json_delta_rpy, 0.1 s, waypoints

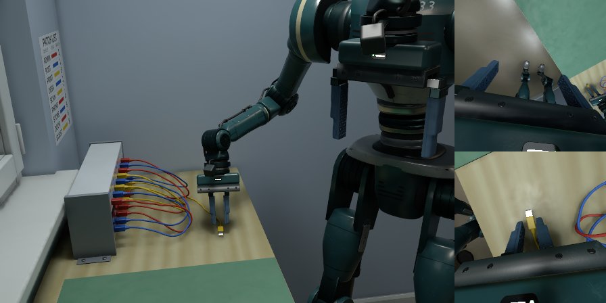R 288 -353 38, 24 24 -94, 70 -71 -1, 23. L 524 181 427, 0 0 -100, 0 -100 0, 110. Base. Camera 1074 430 615, -68 -65 -33, -68 73 -4

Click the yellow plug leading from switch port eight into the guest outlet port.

{"right": {"position": {"x": -0.2, "y": 0.9, "z": -12.7}, "rotation": {"roll": -0.5, "pitch": -0.2, "yaw": -0.5}}, "left": {"position": {"x": 0.3, "y": -0.1, "z": -0.4}}, "base": {"forward": 0.4, "left": -0.5, "turn_left": 0.1}}
